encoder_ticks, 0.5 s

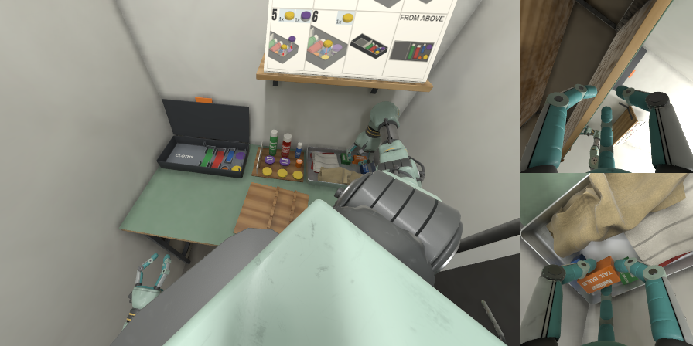R joints -5 55 46 58 81 -121 10, 198 -764 885, 0 0 -100, 93 -36 0, 30, tips 0 -25 146, 19 10 145, -19 11 145. L joints 0 19 -22 64 -48 55 -91, 439 111 777, 66 -75 0, 66 58 49, 33, tips 0 25 147, 21 -12 147, -22 -12 147. Torso joints 475. Base. Head -42 52. Camera 79 -53 1504, 46 -41 -79, -67 -74 0
1990,2673,2577,2704,2966,668,2159,30,0,-25,146,19,10,145,-19,11,145,2043,2264,1795,2772,1502,2679,1015,33,0,25,147,21,-12,147,-22,-12,147,475,0,0,2048,1570,2640

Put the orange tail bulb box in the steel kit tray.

2010,2671,2550,2648,2921,739,2100,15,0,-16,142,9,4,140,-8,3,140,2043,2264,1795,2772,1502,2679,1015,33,0,25,147,21,-12,147,-22,-12,147,475,0,0,2048,1571,2640
